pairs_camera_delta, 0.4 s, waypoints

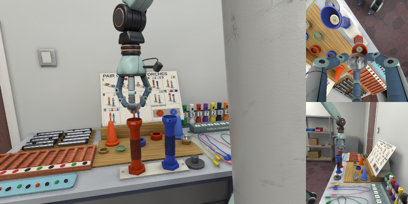R -62 6 582, 2 98 20, -84 13 -53, 44, tips 0 -31 146, 27 15 146, -26 14 146. Base. Camera 351, -3 -98 -19

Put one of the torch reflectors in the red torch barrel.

position x=+3 y=+10 z=-8 rotation rx=-0.4 ry=+0.1 rz=-0.3 grip=-15 thumb thumb_x=+0 thumb_y=+4 thumb_z=-1 index index_x=-7 index_y=-3 index_z=-2 middle middle_x=+6 middle_y=-3 middle_z=-2 | base forward=+0 left=+0 turn_left=+0.0
